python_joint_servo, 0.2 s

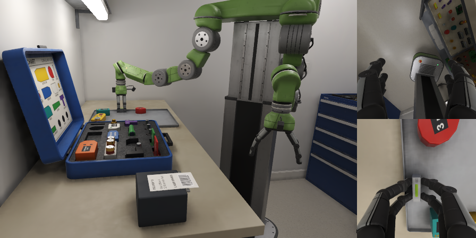R joints 86 29 31 43 133 129 0, 120 -751 880, 0 -1 -100, 68 74 -1, 14, tips 19 -15 147, 18 16 147, -18 15 147, -18 -16 147. L joints 6 -44 75 86 71 -161 166, 369 229 905, 0 0 -100, 19 -98 0, 126, tips 18 74 147, 18 -74 147, -18 -74 147, -18 74 147. Torso joints 708. Base. Camera 1199 364 1225, -82 -52 -26, -54 84 3
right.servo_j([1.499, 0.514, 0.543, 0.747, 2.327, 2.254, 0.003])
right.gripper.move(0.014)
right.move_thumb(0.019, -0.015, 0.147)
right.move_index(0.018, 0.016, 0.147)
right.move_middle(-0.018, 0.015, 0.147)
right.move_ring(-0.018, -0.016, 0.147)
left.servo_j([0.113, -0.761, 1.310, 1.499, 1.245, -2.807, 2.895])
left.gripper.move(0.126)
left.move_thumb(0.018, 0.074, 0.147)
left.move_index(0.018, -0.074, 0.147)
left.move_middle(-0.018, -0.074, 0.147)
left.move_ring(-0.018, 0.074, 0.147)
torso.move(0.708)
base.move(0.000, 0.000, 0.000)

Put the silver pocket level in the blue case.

right.gripper.move(0.000)
right.move_thumb(0.019, 0.002, 0.139)
right.move_index(0.018, -0.009, 0.136)
right.move_middle(-0.018, -0.006, 0.136)
right.move_ring(-0.018, 0.007, 0.136)
